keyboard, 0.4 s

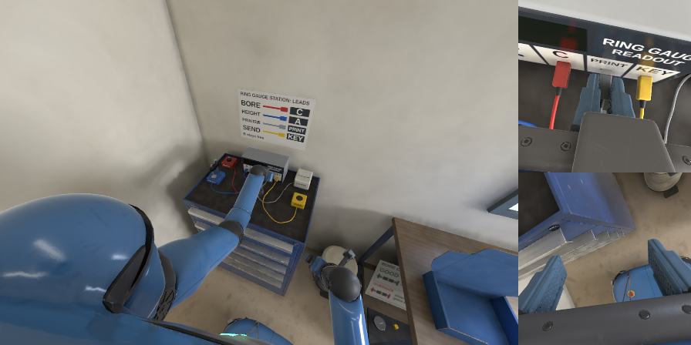R 219 699 230, 3 89 46, 77 27 -57, 94. L 52 713 724, 26 73 63, 93 0 -38, 15. Base. Camera 768, 0 68 73, 100 0 0

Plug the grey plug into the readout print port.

L> d4 w9 x15
